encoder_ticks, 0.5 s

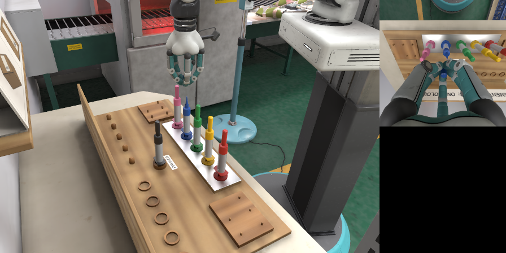R joints -13 25 118 -1 37 -46, 506 103 227, 0 -1 -100, 51 86 -1, 8, tips 0 -10 147, 11 -4 146, 8 11 147, -7 10 146, -10 -3 146. Torso joints 789. Base. Camera 554 879 588, -7 -82 -56, -100 8 1
1899,2332,3394,2041,2467,1529,8,0,-10,147,11,-4,146,8,11,147,-7,10,146,-10,-3,146,789,0,0,2048

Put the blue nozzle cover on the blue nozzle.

1881,2349,3399,2048,2446,1541,0,0,3,139,-4,2,135,-5,-7,133,6,-3,135,4,2,137,789,0,0,2048
